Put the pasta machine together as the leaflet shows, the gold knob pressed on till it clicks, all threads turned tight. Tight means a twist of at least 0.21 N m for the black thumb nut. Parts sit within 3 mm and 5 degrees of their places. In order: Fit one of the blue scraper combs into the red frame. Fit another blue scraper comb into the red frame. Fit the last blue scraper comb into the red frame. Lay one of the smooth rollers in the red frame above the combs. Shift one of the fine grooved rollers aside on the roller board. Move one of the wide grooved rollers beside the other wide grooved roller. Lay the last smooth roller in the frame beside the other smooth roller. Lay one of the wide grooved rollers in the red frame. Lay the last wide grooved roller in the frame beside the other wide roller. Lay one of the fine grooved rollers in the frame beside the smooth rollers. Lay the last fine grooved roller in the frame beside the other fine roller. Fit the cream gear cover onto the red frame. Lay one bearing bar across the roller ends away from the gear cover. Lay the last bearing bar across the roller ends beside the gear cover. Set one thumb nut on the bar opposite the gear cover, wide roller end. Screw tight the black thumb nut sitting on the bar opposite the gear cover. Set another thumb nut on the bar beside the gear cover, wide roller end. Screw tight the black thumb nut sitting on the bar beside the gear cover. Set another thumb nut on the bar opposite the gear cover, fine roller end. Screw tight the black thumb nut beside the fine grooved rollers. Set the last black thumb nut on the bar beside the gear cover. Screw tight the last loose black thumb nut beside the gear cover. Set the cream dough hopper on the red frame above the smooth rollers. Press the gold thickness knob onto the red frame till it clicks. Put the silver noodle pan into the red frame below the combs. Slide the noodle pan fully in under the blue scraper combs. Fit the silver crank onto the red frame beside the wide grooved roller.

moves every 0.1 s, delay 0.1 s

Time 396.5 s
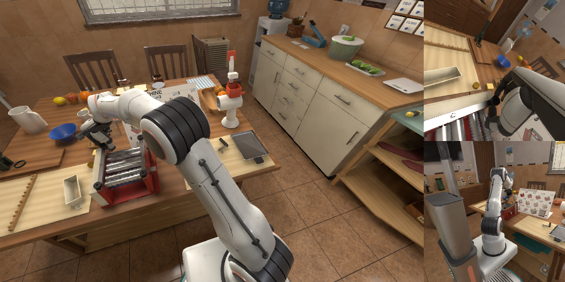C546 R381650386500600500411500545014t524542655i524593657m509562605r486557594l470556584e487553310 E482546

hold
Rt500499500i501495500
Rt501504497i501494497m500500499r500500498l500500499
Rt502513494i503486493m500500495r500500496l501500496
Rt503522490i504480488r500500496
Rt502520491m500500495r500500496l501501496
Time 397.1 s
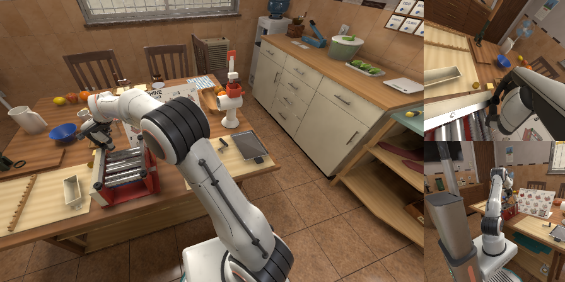C546 R381650386500600500411500545009t525545653i526589656m509562601r486557590l470556581e487553310 E482546

Rt502521491i503478489m500500496r500500496l501501496
Rm500500496r500500496
Rm500500496r499501496l500501497
R501498499500501500500m500500496r499501496l500501497
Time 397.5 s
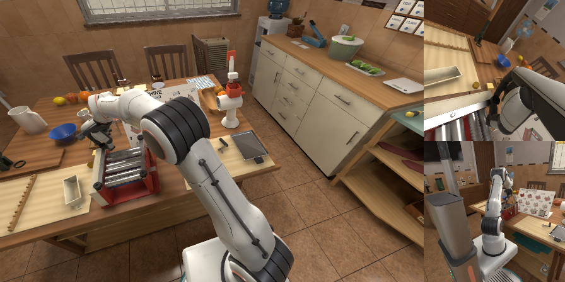C546 R381650386500600500411500545008t524546654i525588656m509562597r487557586l470557577e487553310 E482546

R502498499500506500500m500500496r500501496l500501497
R502498499500513500500m500500496r500501496l500501497
R502499499500516500500
R502498499500516500500m500501497r499502498l500501498
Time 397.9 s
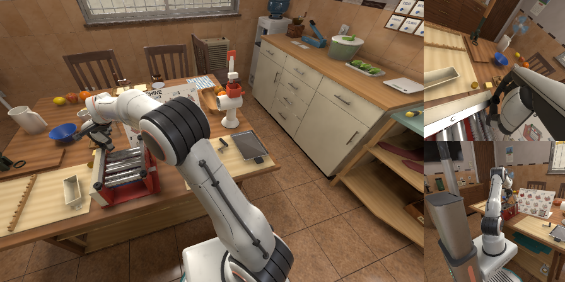C546 R381650386500600500417500556008t523546654i525588656m509562591r486558581l469558573e487552308 E482546

R501498499500516500500
R501499499501516499500
R501498498501516499500i504481490m500501500r500502499
R501498499500517500500
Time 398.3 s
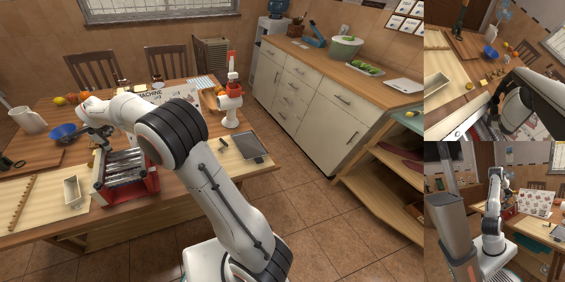C546 R381650386500600499436500577007t521546654i525587655m509563589r486560580l469559572e486552306 E482546

R502498499500517500500t507520491
R502498499501516499500
R501498499501516499500
R501498499501516500500
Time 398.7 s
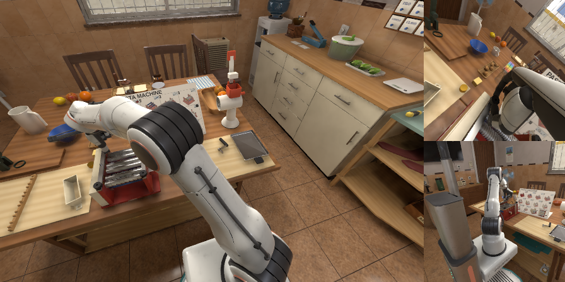C546 R381650386500600499454501589007t520547654i527587655m509564589r486561579l469559572e483553304 E482546

R501498499501511500500t509520490
hold
hold
hold
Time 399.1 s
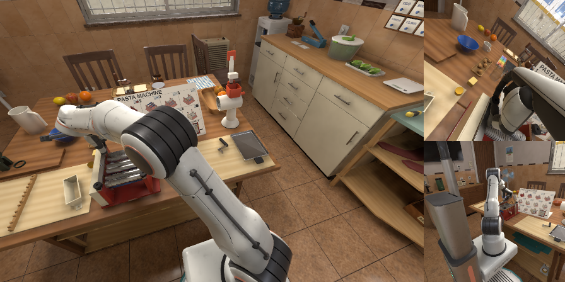C546 R381650386499600500465500594007t520547653i527586655m509564589r486561579l469559572e482553303 E482546

hold
hold
R501498499
Rt510521490i502482491
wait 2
R502498499500507500500
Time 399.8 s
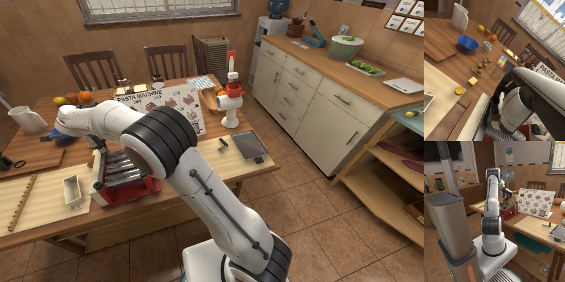C546 R381650386500600500464500593007t522547654i526587655m509564589r486561579l469559572e482553303 E482546

R503498499500514500500
R502498499500516500500
R502498499500516499500
R502498499500516499500
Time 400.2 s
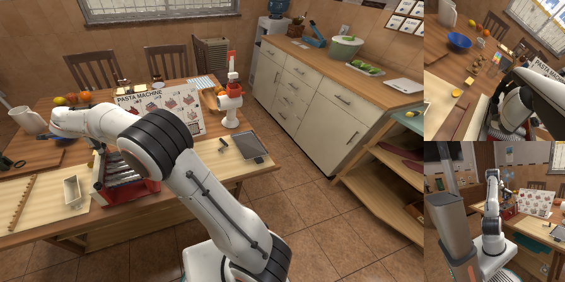C546 R382650385500600500485500599008t522547654i526587655m509564589r486561579l469559572e478556303 E482546

R501498499500516500500
R501498499500515500500
R501498499500515499500
R502498499500516499500t510521490i503482492
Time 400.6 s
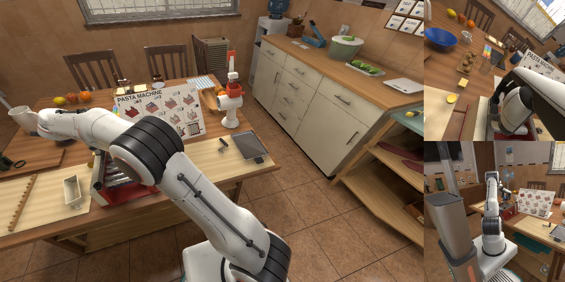C546 R382650385500600500507500600008t521546654i526587655m509564589r486561579l469559572e473561303 E482546

R502498499500515500500
R501498499500510500500
hold
hold
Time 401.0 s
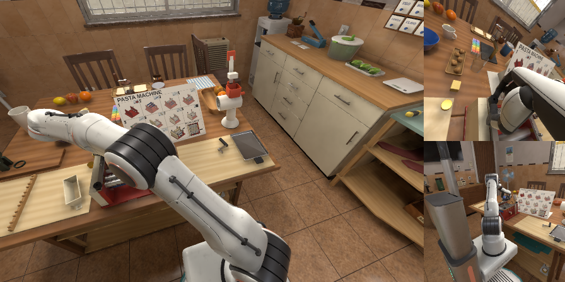C546 R382650385500600500522500598007t523546654i526585655m509564589r486561579l469559572e470564304 E482546

R498498500
hold
R497498500499506500500
R496498500499512500500
R496498500500514499500t504520491i503483491
